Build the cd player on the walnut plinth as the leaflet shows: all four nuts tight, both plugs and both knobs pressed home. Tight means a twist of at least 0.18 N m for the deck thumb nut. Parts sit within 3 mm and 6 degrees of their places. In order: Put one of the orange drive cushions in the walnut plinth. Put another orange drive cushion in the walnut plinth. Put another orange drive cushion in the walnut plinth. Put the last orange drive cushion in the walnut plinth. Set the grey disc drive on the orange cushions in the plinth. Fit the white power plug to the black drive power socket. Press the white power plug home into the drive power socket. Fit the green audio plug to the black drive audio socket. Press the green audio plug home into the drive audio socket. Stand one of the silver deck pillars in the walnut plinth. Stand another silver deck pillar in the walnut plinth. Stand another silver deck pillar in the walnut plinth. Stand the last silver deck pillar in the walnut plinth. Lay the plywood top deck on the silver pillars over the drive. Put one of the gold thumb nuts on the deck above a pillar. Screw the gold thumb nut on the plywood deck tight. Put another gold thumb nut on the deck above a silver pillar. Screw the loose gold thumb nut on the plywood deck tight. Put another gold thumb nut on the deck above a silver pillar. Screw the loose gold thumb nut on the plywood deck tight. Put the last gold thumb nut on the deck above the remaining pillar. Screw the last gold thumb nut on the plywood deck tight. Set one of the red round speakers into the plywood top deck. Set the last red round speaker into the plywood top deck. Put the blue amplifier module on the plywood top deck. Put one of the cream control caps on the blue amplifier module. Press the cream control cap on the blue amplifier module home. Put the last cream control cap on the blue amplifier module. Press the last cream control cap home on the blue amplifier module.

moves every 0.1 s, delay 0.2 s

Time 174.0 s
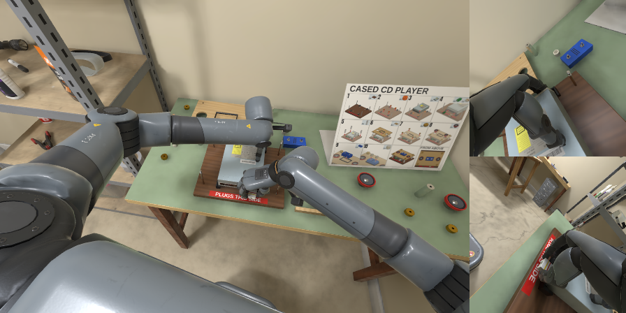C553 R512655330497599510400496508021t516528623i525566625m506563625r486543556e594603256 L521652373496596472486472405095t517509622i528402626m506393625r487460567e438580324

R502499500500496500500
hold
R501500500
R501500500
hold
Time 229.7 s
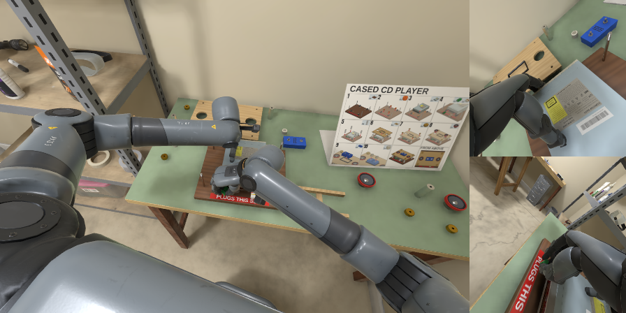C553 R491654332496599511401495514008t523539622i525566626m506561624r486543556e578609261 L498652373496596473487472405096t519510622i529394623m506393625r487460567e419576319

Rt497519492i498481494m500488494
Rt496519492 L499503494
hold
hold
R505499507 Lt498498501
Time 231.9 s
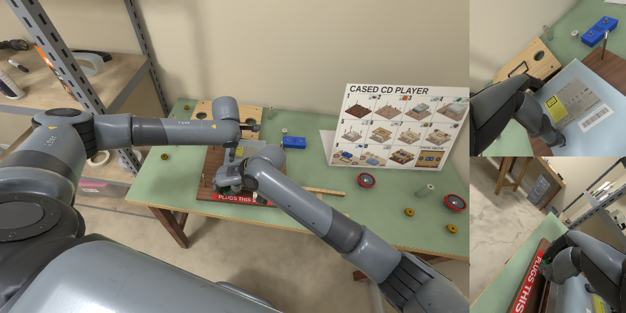C553 R492654332496599511401495514008t524538621i525566626m506561624r486543556e578608261 L498652373496596472487472405096t517509622i529393623m506393624r487460567e419576319

R506498507
R507498507
hold
R506498508
hold
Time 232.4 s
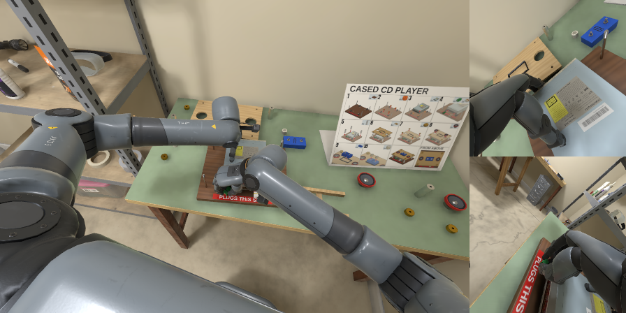C553 R493654332496599511401495514008t524539621i525566626m506561624r486543556e579608260 L498652373496596473487472405096t518509622i529393623m506393624r487460567e419576319

Lt499499500
hold
L499503493
R505498507 Lt498499500
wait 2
Lm500503501
hold
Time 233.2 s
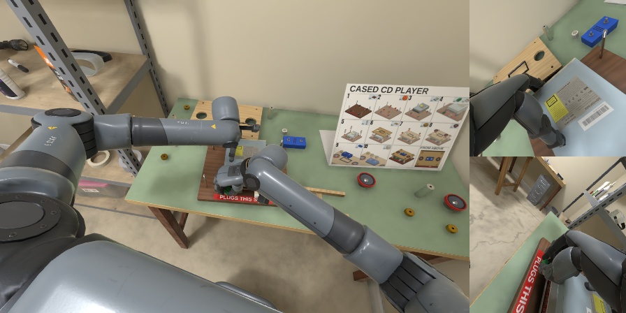C553 R493654332496599511401495514008t524539621i525566626m506560624r486543556e579608260 L498652373496596473487472405096t517509622i529393622m506393624r487460567e419576319

hold
hold
L499503493
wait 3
Lt499499501
R506498508
hold
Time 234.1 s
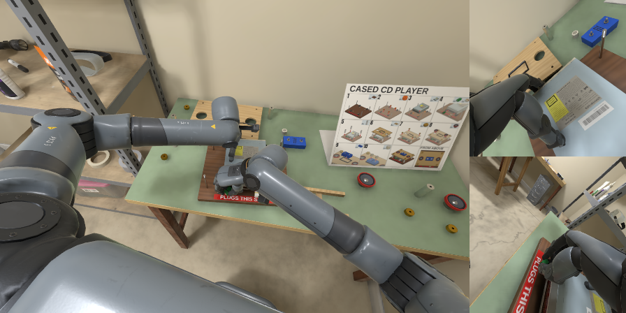C553 R493654332496599511401495514008t525539621i525566626m506560624r486543556e579608260 L498652373496596473487472405096t517509622i529393622m506393625r487460567e419576319

R507498508 Lt500498500
R507498508 L500503493t500499500
hold
Lt500498500
Rt495518492i499484494
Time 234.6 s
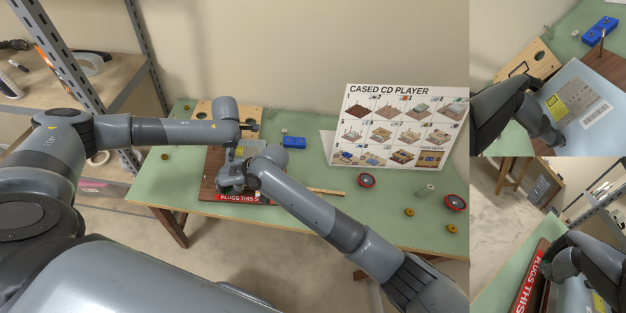C553 R494654332496599511401495514005t525540621i525563625m506560624r486543556e579608260 L498651373496596472487472405096t517510622i529392622m506393625r487460567e419576319

hold
Lt499499500
hold
hold
hold
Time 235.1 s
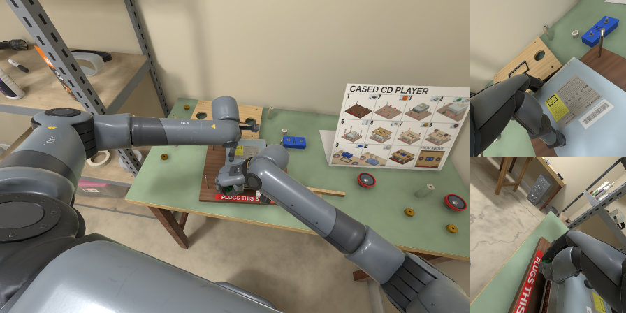C553 R494654332496599511401495514004t526540621i525562625m506560623r486543556e579608260 L498651373496596473487472405096t518509622i529392622m506393625r487460567e419576319

Lm500502500
hold
hold
hold
hold
hold
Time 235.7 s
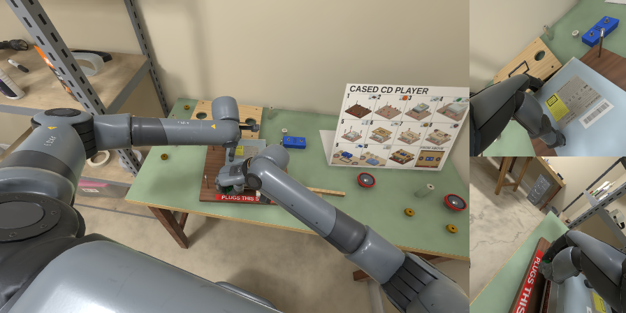C553 R494654332496599511401495514004t526540621i525562625m506560624r486543556e579608260 L498651373496596473487472405096t518509622i529392622m506393624r487460567e419576319

hold
R505498508
R506498508
R506498508
R507498508
hold
Rt495519491i499484494
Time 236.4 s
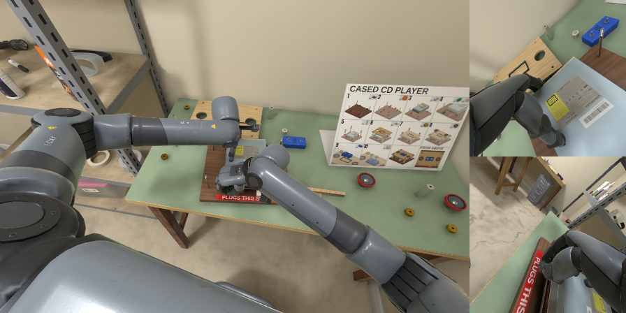C553 R494654333496599511401495514004t526540621i525562625m506560624r486543556e580608260 L498651373496596473487472405096t518509622i529392622m506393624r487460567e419576319

hold
Lm500503501
hold
R506498508
hold
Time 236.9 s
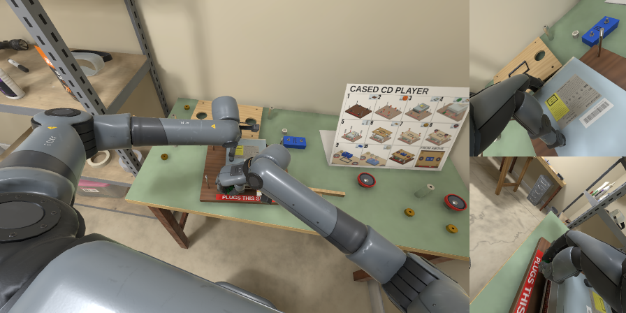C553 R495654333496599511401495514004t526541620i525562625m506560624r486543556e580608260 L498651373496596473487472405096t518509622i529392622m506393624r487460567e419576319

hold
hold
hold
hold
Lm500503500
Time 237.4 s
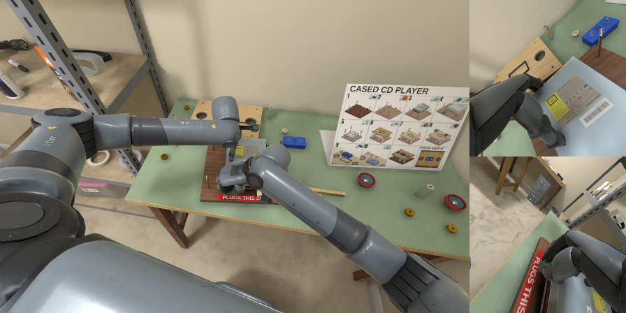C553 R495654333496599511401495514003t526541620i525562625m506560624r486543556e580608260 L498651373496596473487472405096t518509622i529392622m506393625r487460567e419576319

hold
hold
hold
hold
R503499504 L501504494
R501499501 L501504496
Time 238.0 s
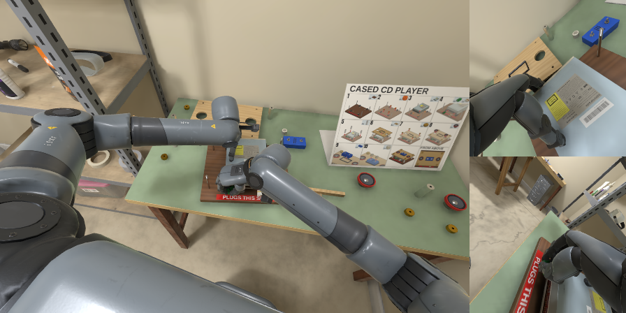C553 R495654333496599511401495514003t526541620i525562625m506560624r486543556e580608260 L498651373496596473487472405096t518509622i529392622m506393624r487460567e419576319

R499499498501501499500 L501503498
R498500497i499487495m500487494 L500502499
R498501497 L500502498m500499500
Lm500498500
L500502497
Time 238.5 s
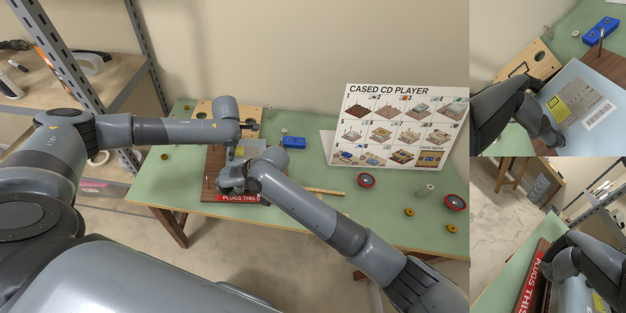C553 R494654331497599512401496515002t525541620i525559624m506561624r486543556e580609259 L498652374496596472487472405096t517510621i529397624m506396625r487460567e419576319

Rt495515493i499491497m500488494 Lm500498500
Rt496518492i499490496m500487493 Lm500499500
hold
Rm500487494 Lt500498501
hold
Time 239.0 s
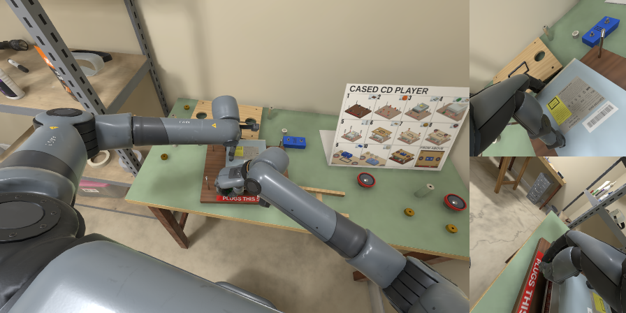C553 R494655331497599512401496515002t525541620i525559624m506561624r486543556e580609259 L498652374496596473487472405096t517510621i529399625m506393625r487460567e419577319

hold
R501499500 L501502497
R501499499
hold
hold
Lt501497501
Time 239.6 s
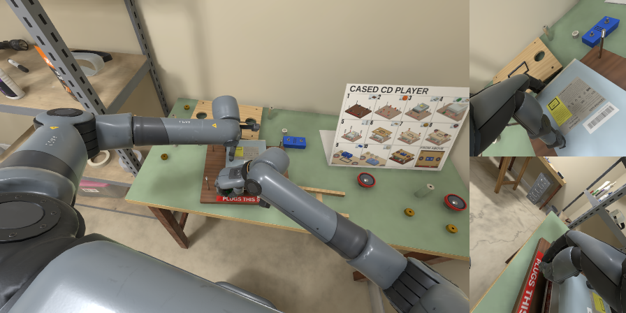C553 R494654330497599512401496515002t525541621i525559624m506561624r486543556e580609259 L498652374496596472487472405096t517511622i528400625m506393625r487460567e419577319

Rt496517492i499491497
hold
hold
L500502498
hold
Lt501497500
Rt496516493i499491497m500488494
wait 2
Lt501497501
hold
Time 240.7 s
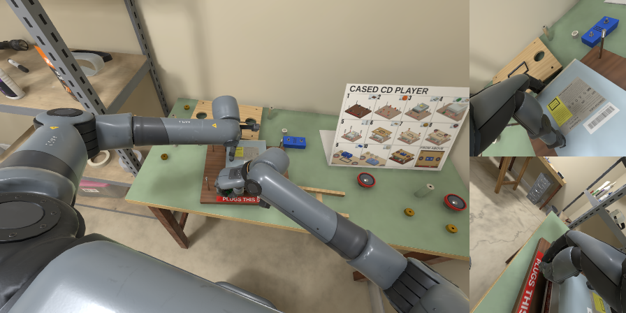C553 R494654330497599512401496515002t525541621i525559624m506561624r486543556e580609259 L498652374496596472486472405096t517510621i528401625m506393625r487460567e419577319

Rt496515494i499492497
Lt501497501
Ri499493497
Rt496515494 Lt501498501
Rt496514494i499493498
Rt496515493
Rt497516493
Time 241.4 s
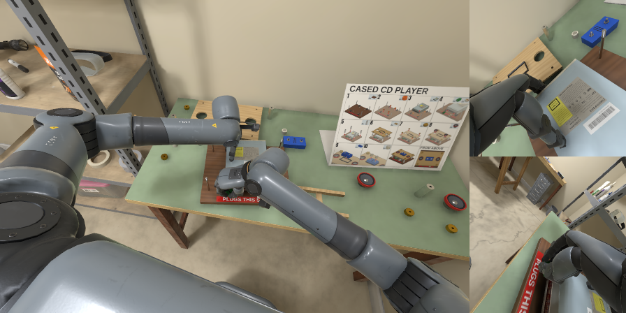C553 R494654330497599512401496515003t525541621i525559624m506561624r486543556e580609259 L498652374496596472486472405096t517511622i528401625m506393625r487460567e419577319

R500500501
hold
Rt496514494
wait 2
Rt496513495i500494498m500489495
hold
R500500500
R499499498t496513495m500490495 L500502497
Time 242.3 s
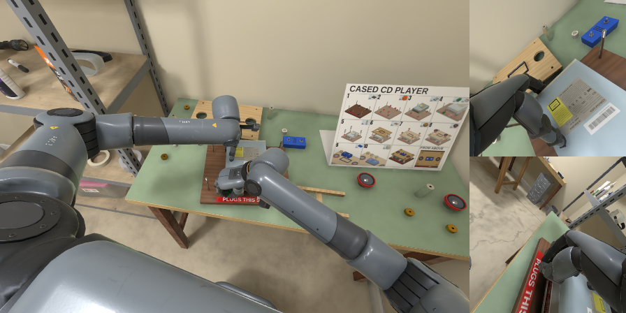C553 R494654330497599512401496515003t525541621i525559624m506561624r486543556e580609259 L498652374496596472486472405096t517510622i528402625m506393625r487460567e419577319

R494498497
R489497498t496507497i500498499m500492496
R490497500m500492496
R496498502
R500499504t497513495i500496499m500490496 L500502497
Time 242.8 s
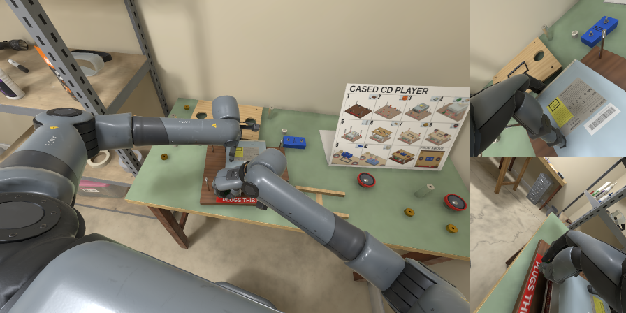C553 R491654329497599512401496515003t525540621i525559624m506561624r486543556e579609259 L498652373496596472486472405096t517511622i528402625m506393625r487460567e419576319

R501500505t498520491i499491497m500487494 L500502496
R502500506t498524488i499488496m500485492 L500502496t501498500
R502500506t497522489 L500502495
R501500505t495518491i499488496m500487493
Rt493517493i499485495m500488495
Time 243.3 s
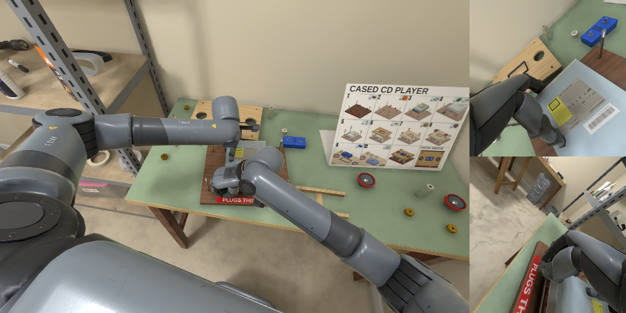C553 R491653331497599511401496515001t528543620i525560624m506560624r486543556e578609260 L498652373496596472486472405096t517510622i528401625m506393625r487460567e419576319

R502499503t492514494i499486495m500489495
Rt491512495i499487495m500490496 L500503497
Rt491509497i499490497m500493497
Rt490504499i499493498m500495498
Rt490502500i500494499m500496499
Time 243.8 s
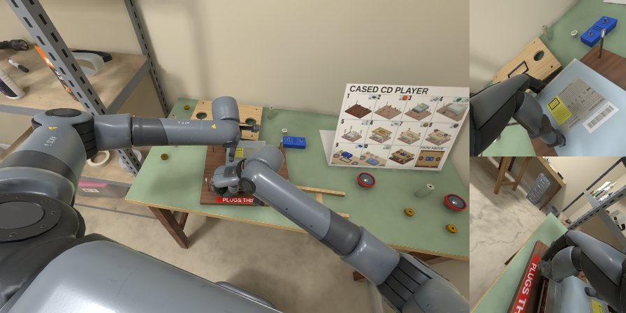C553 R490653331497599511401496515000t529542620i525559624m506559624r486543556e578609261 L498652373496596472486472405096t517509622i528400625m506393625r487460567e419577319

Rt490500501i500496499m500498499
Rt490499501
Rt490498501i500497499m500499499r500499501
Rt490497500r500499503
Ri500498499m500500499r500498504
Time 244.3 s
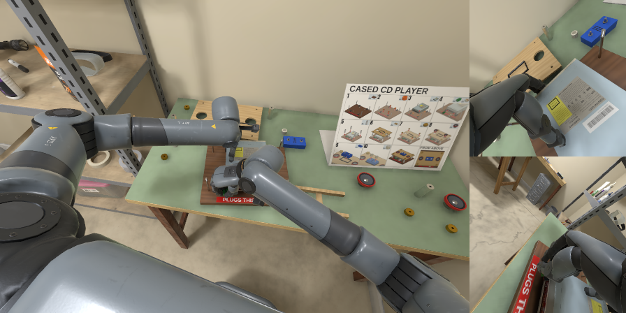C553 R490653331497599511401496515003t528540622i525559625m506559625r486543556e578609261 L498652373496596472487472405096t517509622i529399625m506393625r487460567e419577319

R503501502t490496501r500499504 L500503498
R504501502t490497501r500499503 L500503499
R505501501t491503500i500497499m500496499 L501502500
R504500501t492509497i500495498m500493497r500500499
Rt494513495i499493497m500491496r500501498 L500503499
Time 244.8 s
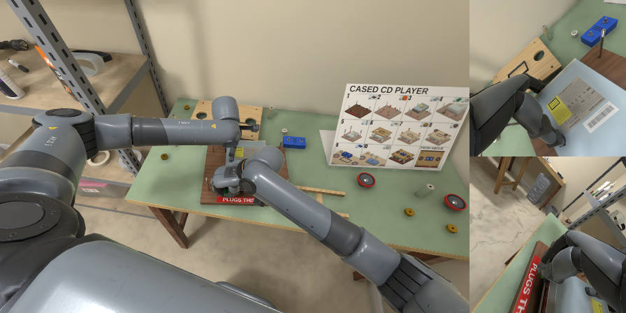C553 R491653331497599511401496515006t526537623i524558624m506561624r487541561e578609260 L498652373496596472486472405096t518509622i528400625m506393625r487460567e419577319

Rt494511496i500495498m500492496r500500497
R502501502t493508497i500496499m500493497r500501497
L500502498
Rr500501498
hold
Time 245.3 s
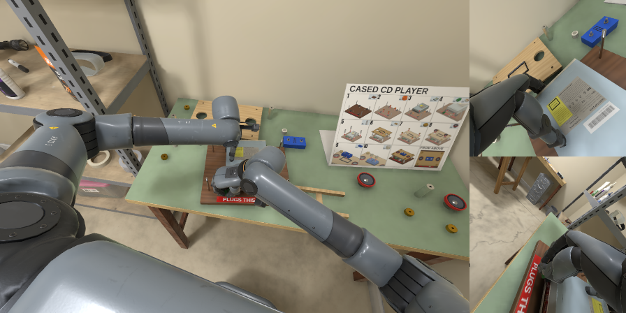C553 R491653330497599512401496515004t525538622i524556623m506561625r487542559e579609260 L498652374496596472487472405096t518510622i528401625m506393625r487460567e419577319

Rt496505498i500498499m500495498
Rt499501500i500499500m500499500r500500501 Lt500498500
Rt500499500i500501500m500501500
Rt500499500i500502500m500502500
Rt499498500i500502500m500502500 Lt499497501
Rt498497500i500503500m500503500
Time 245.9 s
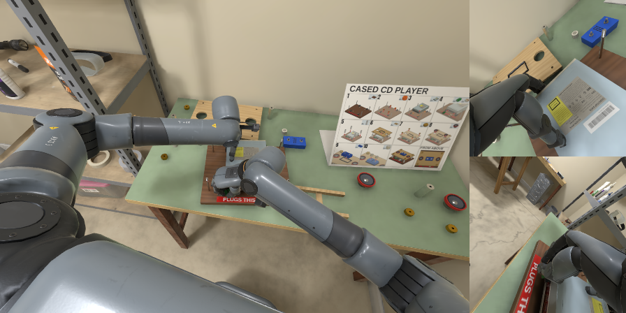C553 R491653331497599512401496515005t526537622i524557624m506561625r486543557e579609260 L498652374496596472487472405096t518510622i528401625m506393625r487460567e419577319

Rt496491501i501508501m500507500r500499502
Rt493489501i501509501r500499505 Lt500497501
Rt493491501m500504500r500498506
Ri500504500r500499506
Rr500499504 Lt499497501
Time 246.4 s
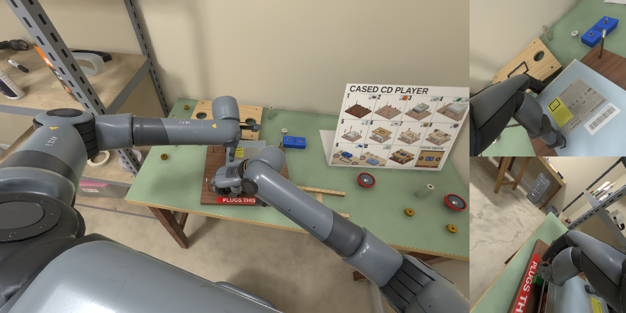C553 R492653331497599512401496515020t523530623i525565625m506568625r487542560e579609260 L498652373496596472487472405096t517511622i528402626m506393625r487460567e419577319

Rt498499500
hold
Rr500500501
R500500497
R499500487 Li500504501
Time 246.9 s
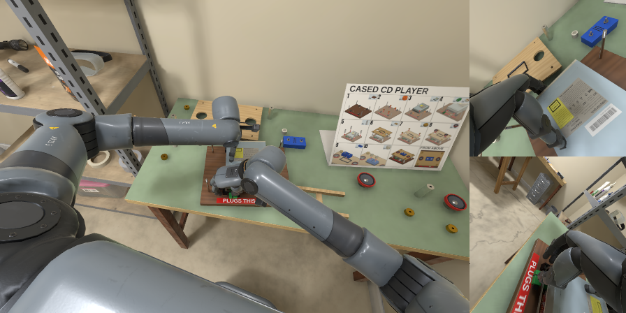C553 R492653331497599512401496515028t517525623i525569625m506569625r487540566e579609260 L498652373496596472487472405096t517512622i528404626m506393625r487460567e419577319

R500500478
R501500475
R503501478
R509503490 Li500503500
R512504499 Li500502500
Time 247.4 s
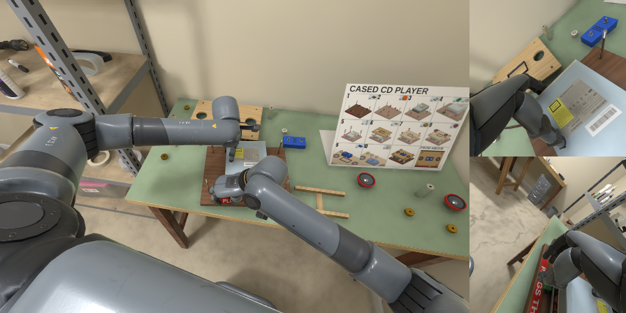C553 R492654322497599512401496515028t517525623i525569625m506569625r487540567e581611255 L498652373496596472487472405096t517511622i528404626m506393625r487460567e419577319

R508503502 L500502500
Li500501500
hold
hold
Li500502501
Lt500497500
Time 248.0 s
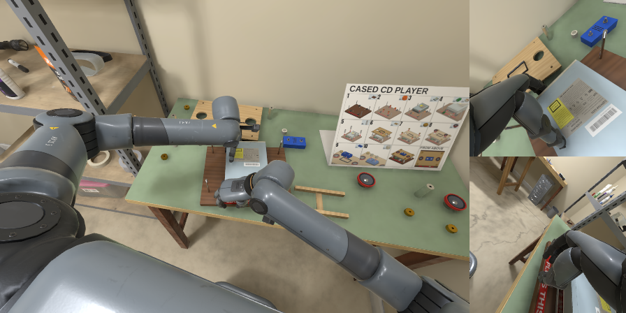C553 R496655321497599512401496515028t517525623i525569625m506569625r487540567e585611252 L498652373496596472486472405096t517511622i528403626m506393625r487460567e419577319

R500500501
R500500502 Li500502500
R500499504 Li500501500
R501499505 L500502499
R501500506 L500502498i500500499
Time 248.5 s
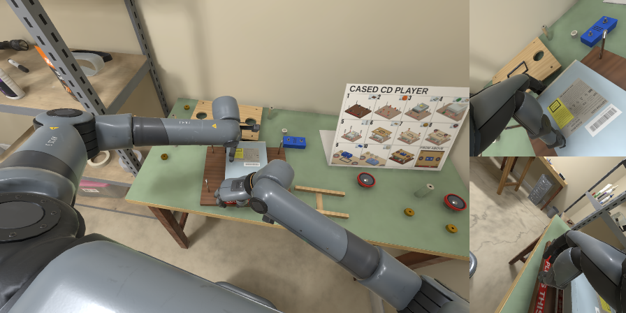C553 R496655321497599512401496515028t517525623i525569625m506569625r487540567e584611252 L498652373496596472486472405095t517510622i528404626m506393625r487460567e419577319

R501500505 L499502497t501498501i500501500
R501500505 L499502496t501498501i500501500
R501500504 L500502496
R500499502 L500502496t501498500i500502501
R500499501 Li500503501
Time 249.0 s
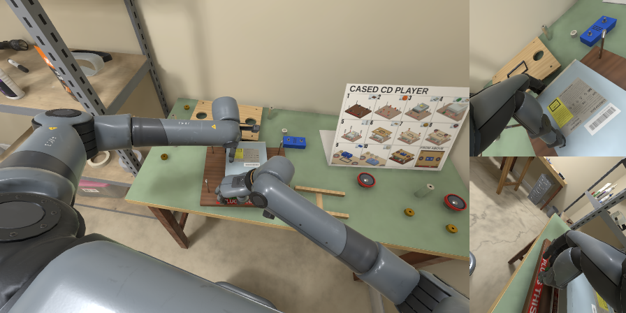C553 R496655324497599512401496515028t517525623i525569625m506569625r487540567e584610254 L498652372496596472486472405096t517510622i528402625m506393625r487460567e419577319

L500502497
hold
hold
hold
hold
R501500507
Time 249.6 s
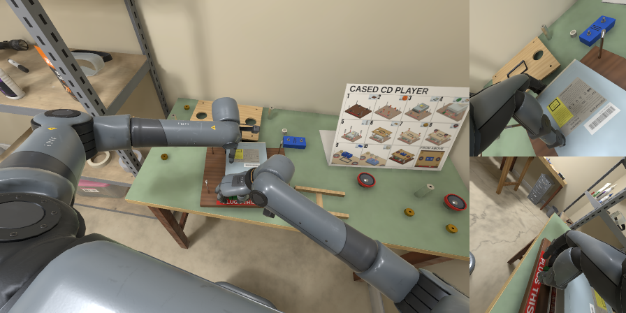C553 R496654325497599512401496515028t517525623i525569625m506569625r487540567e584610254 L498652372496596472486472405095t517509622i528402625m506393625r487460567e419577319

R501500513
R500500511
hold
hold
hold
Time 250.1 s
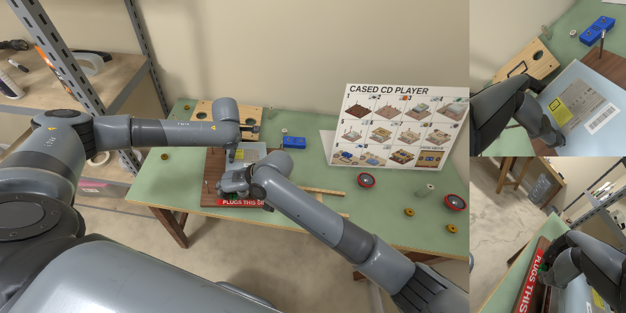C553 R496654328497599511401496515027t517525623i525569625m506569625r487540567e583609257 L498652372496596472486472405095t517509622i528402625m506393625r487460567e419577319

hold
R501500502
R501500507
R501500512
R502499512m500501500
Lt501500500
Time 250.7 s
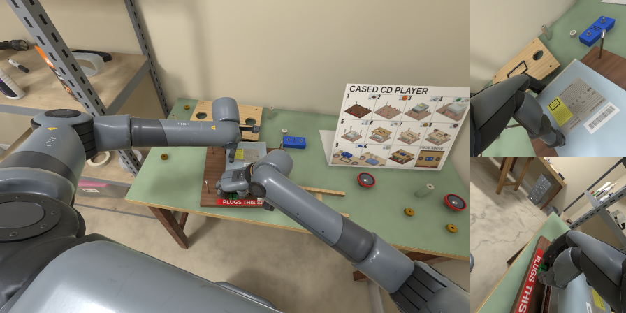C553 R496655329497599511401496514027t517525623i525569625m506568624r487540567e582609258 L498652372496596472486472405095t517508622i528400625m506393625r487460567e419577319

R502500509
Li499508502
Rm500502500
Li499509502
L499503498i499510502
Rm500502501
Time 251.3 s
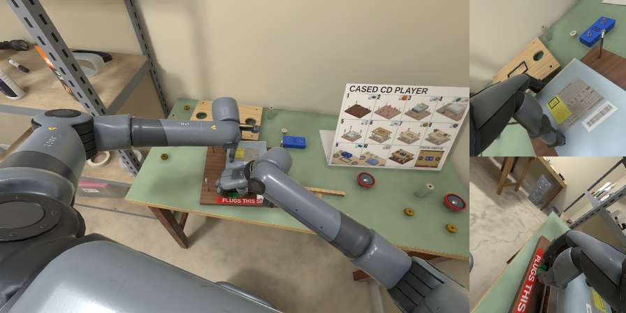C553 R496655330497599511401496513027t517525623i525569625m506569624r487540567e582608259 L498652372496596473486472405096t518508622i529398624m506393625r487460567e419577319

R502499507 Li499511503
R502499509 Li499512503
R502499511
R503499511m500502501
hold
Rm500502501
R503500509
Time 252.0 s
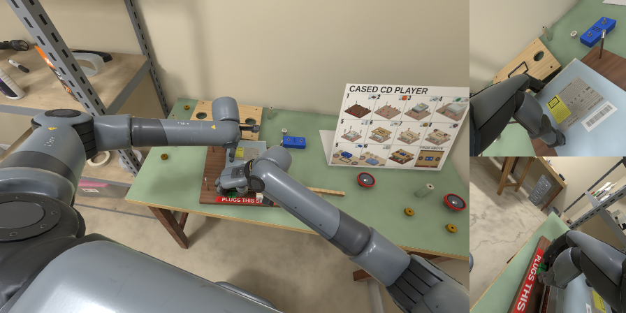C553 R495655331497599511401495513028t517525623i525569625m506569624r487540567e581608260 L498651373496596473486473405096t518508622i529397624m506393625r487460567e419577319

hold
hold
Rm500501501
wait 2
R503500505 L500504498
R502500502 L500504501
R501501499 L499503501
R500501497 L499503501i499511502
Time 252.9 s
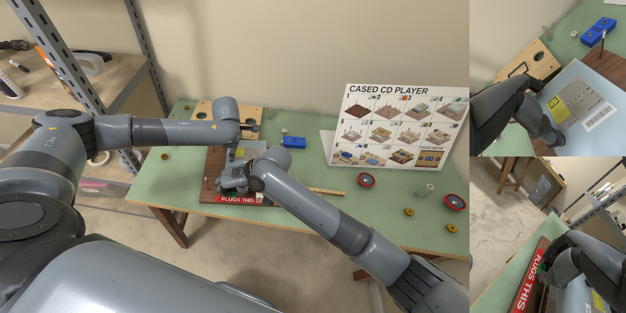C553 R496654331497599511401495513028t517525623i525569625m506570625r487540567e581608260 L498652373496596473486473405096t518509622i529397624m506393625r487460567e419577319

R495499495m500499500
R490497496
R489497504m500499499
R493498513 Lt500498501i499506501
R498499518
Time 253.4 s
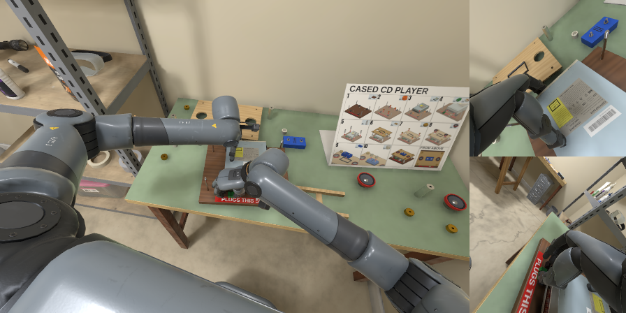C553 R493654329497599512401496515028t517525623i526569625m506570625r487540567e581609258 L498652374496596473486472405095t518510621i528403626m506393625r487460567e419577319

R501499517 Lt499498501
R501499511 Lt499497501
Rt496500500
R501500504t494500500
Rt493500500
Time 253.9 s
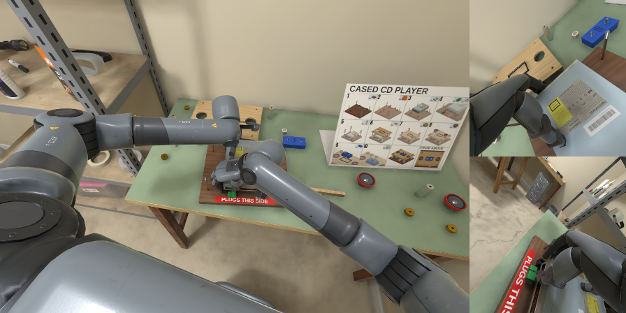C553 R492653336497599511401496515028t522524624i525569625m506569624r487540567e577607264 L498652374496596473487472405095t518509622i528402625m506393625r487460567e419577319

Rt492500500
Rt491500499
Rt490500499
Rt490500499
Rt490500499
Rt490500499
Rt490500499
hold
